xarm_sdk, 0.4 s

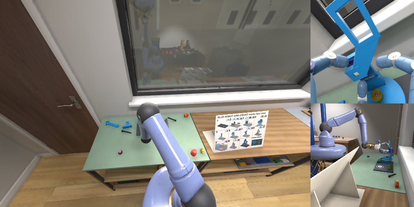R 645 187 953, 99 4 -13, -10 -47 -88, 50, tips 0 -33 134, 29 17 133, -28 16 133. Base. Camera 24 145 1623, 74 -6 -66, -8 -100 0
arm.set_servo_cartesian([644.6, 186.6, 953.3, -98.5, -27.6, -84.0])
arm.set_gripper_position(300)
arm.move_thumb(0.0, -33.3, 133.8)
arm.move_index(28.8, 16.5, 133.2)
arm.move_middle(-28.3, 16.4, 133.2)
base.move(0.0, 0.0, 0.0)

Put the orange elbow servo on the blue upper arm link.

arm.set_servo_cartesian([608.0, 184.9, 953.9, -98.5, -27.6, -84.0])
arm.set_gripper_position(297)
arm.move_thumb(0.0, -32.9, 133.6)
arm.move_index(28.9, 16.6, 133.0)
arm.move_middle(-28.1, 16.1, 133.4)
base.move(0.1, 0.0, 0.0)
